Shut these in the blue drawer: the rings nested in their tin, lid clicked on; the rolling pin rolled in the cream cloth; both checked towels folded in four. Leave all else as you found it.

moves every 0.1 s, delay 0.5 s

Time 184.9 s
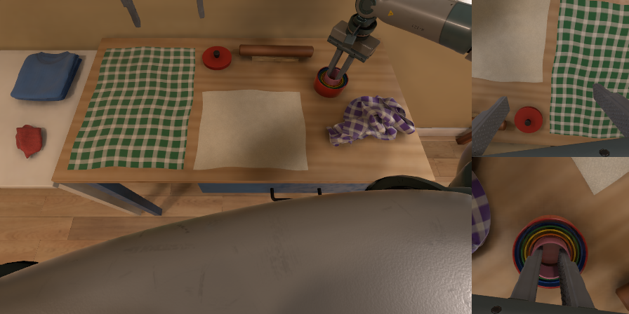C566 R586653390500600500429500571024e635571322 L464582368500600500402500479128e396536322 E487566

hold
R500500499500500500496
hold
hold
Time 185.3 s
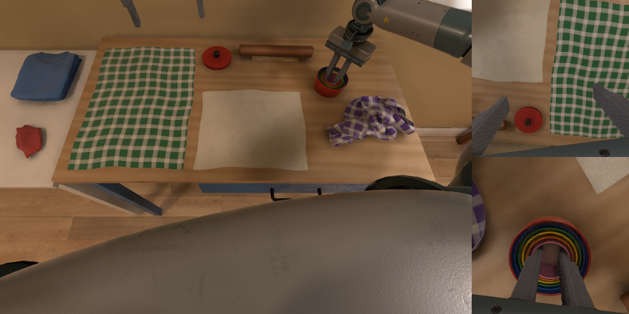C566 R585656390500600500429500571024e634573322 L464582368500600500402500479128e396536322 E487566

hold
R499498498500500500494
hold
hold
hold
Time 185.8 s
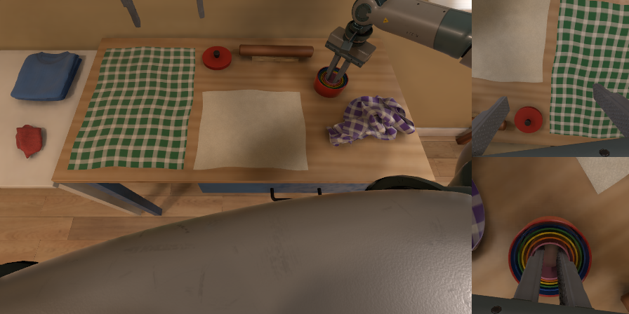C566 R586657390500600500429500571020e634573322 L464582368500600500402500479128e396536322 E487566

hold
hold
R499496499
R499492499
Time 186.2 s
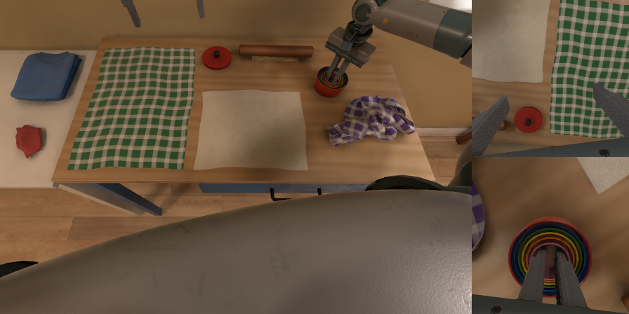C566 R585657390500600500429500571014e634573322 L464582368500600500402500479128e396536322 E487566

R499484499
R499476499
R498467499
R495459500
R486455503
R475456507
R461464511
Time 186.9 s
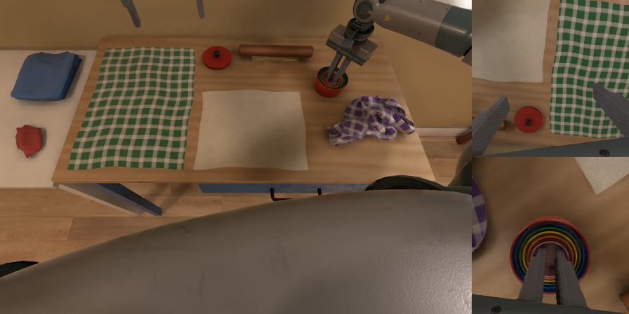C566 R585654390500600500429500571014e635573322 L464582368500600500402500479128e396536322 E487566

R452474515500500500504
R446484516
R443489517500500499508
R442491517
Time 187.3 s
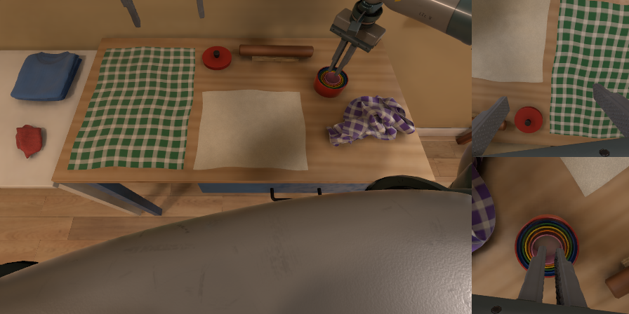C566 R582640391500600500429499571014e634568324 L464582368500600500402500479128e396536322 E487566

R442491517500500500505
R442492517
R442492518501500500506
R442492517
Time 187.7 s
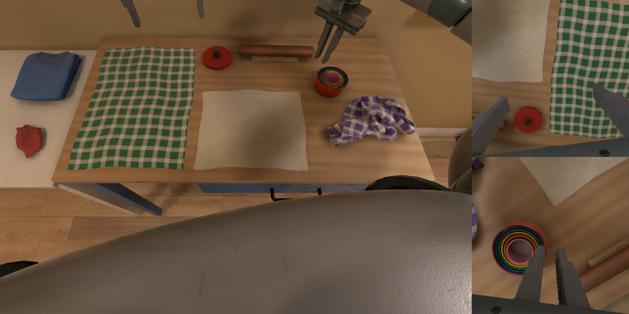C566 R568634396500600500429500571023e627568331 L464583368500600500402500479128e396536322 E487566

R442492517501500500506
R442491517
R442491517501500500505
R442492517
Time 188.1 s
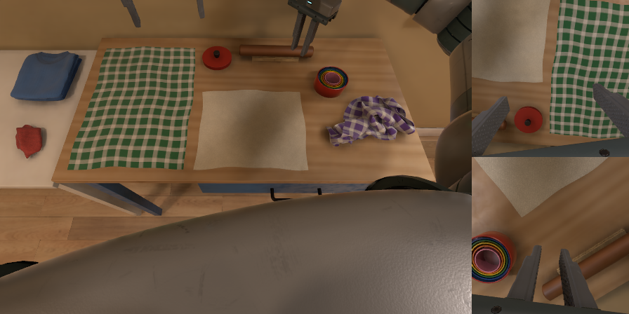C566 R548631403500600500429500571034e608569343 L465582368500600500402500479128e396536322 E487566

R442492518501500500505
R442492517
R442492517
R442493517
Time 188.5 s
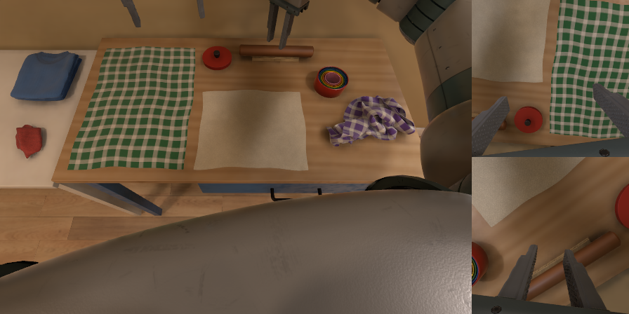C566 R532629408500600500429500571045e596568349 L465582368500600500402500479128e396535322 E487566

R443495516
R446496515
R451497514
R459498511
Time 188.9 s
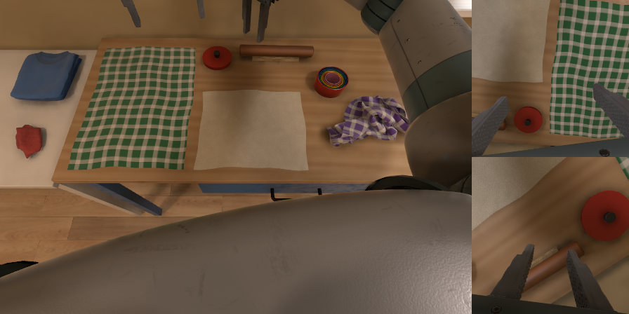C566 R511627415500600500429500571050e572565356 L465582368500600500402500479128e396535322 E487566

R467498509
R477498506
R485499503
hold
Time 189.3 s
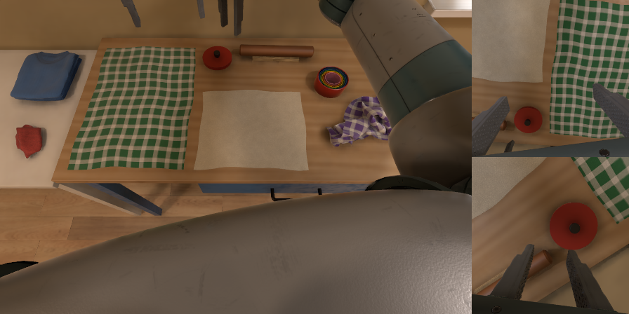C566 R493626421500600499429501571050e550561357 L465582368500600500402500479128e397535322 E487566

R497499499
hold
hold
hold
